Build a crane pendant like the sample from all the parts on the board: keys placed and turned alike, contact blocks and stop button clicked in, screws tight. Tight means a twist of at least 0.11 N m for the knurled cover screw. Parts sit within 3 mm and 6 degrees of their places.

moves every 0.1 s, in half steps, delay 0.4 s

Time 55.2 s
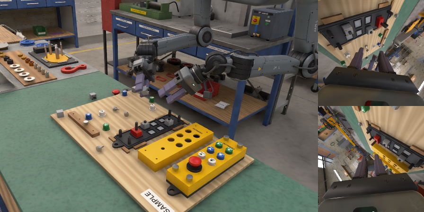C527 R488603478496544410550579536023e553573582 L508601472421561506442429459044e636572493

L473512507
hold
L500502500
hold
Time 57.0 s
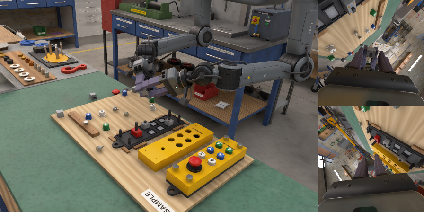C527 R488603477496544410550579536023e553573582 L493599478413543524451421464041e625573485

R500500500500500500515
hold
hold
hold
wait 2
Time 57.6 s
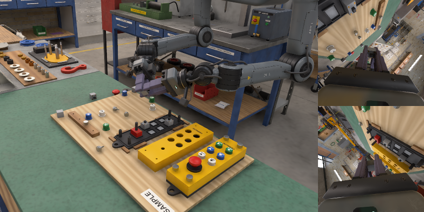C527 R488603477496544410550579536023e553573582 L493599478413543524451421464023e625573485

R500498504 L503500499
R501486526 L515494495
R502480552503502502500 L527490490499498495500
R490500573522510510503 L525508485491488476500e508500510
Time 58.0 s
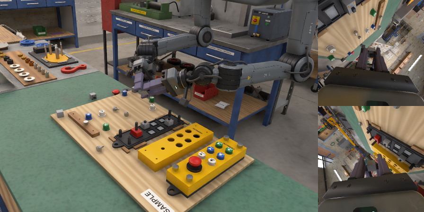C527 R488603477496544410550579536038e553573582 L493599478413543524451421464023e625573485

R476524584542520520500 L517526480482478457500
R473528581544522524500e551492539 L509530477477474449500
R474526575541522524500e555488533 L511530474476472451500
R475526569540522523500e540488542 L514528476477472456500
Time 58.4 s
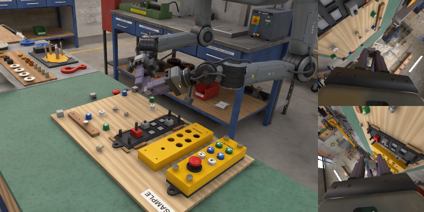C527 R488600485493547412549578538038e555573586 L497598476414547522448422464023e627573485

R480524565537520520500e509492559 L516524481478474462500
R480520562534518520500e478498568 L513520482479476464500
R479518559532518521500 L511520481478478466500
R480524569534518513500 L516526477489476463500
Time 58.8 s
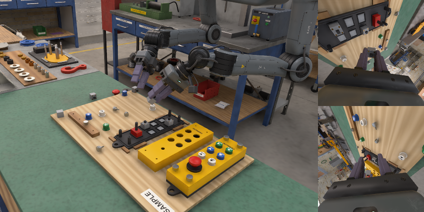C527 R482606503470569434544571555041e565571595 L499605471435576496430438464023e624573486

R480530588541518501500 L519532476508472456500
R481534598543514479500e433504511 L517536487530470453500
R482536597538508455500e469508474 L518538492549470457500
R491534585533506440500 L518542497544480468500
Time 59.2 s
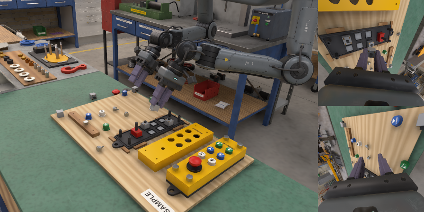C527 R478611519452578461543560567041e559571611 L503611466464589473422455456023e612569465

R499530581530506437500 L512544500524492484500
R498528562522504450500 L504534500
R499528534512502472500 L500518500
R502522513504502489500 L502506501
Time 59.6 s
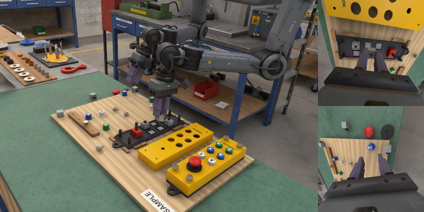C527 R475618537470594486558530576041e552571610 L506618463495600494424492435023e599571482

R501510503502502497500
hold
hold
hold
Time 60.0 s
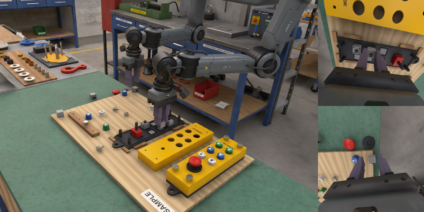C527 R475624548499600499564501577041e546573601 L507624463500600500425500434023e595570486

hold
hold
R500518500500502500500 L500502500
R500534500500504500500
R503536499 L500504500
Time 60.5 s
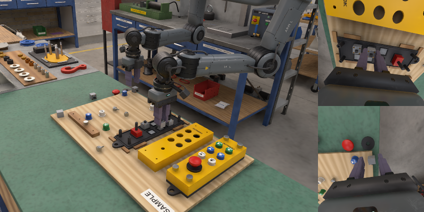C527 R475624548500600500565500576041e546573601 L507624464500600500425499434023e595570486

R500530500502500501460 L500506500
R499518502502500501500 L500508500
L500512500
L500512500
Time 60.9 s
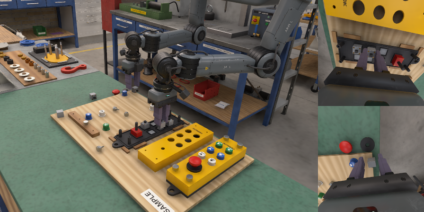C527 R475629548500600500566500575041e547573599 L507624463500600500425499434023e595570486

L500512500500498500500
L500516500
L502520501
hold
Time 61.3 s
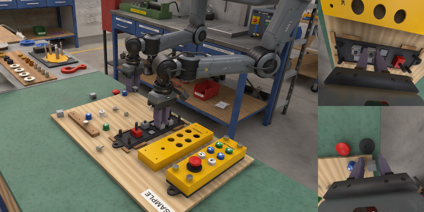C527 R475632548500600501566500575039e548573598 L507626464500600500425499434023e595570486

R500496500
R500476500
R499458502
R498454503 L502510501
R502462501 L502502501
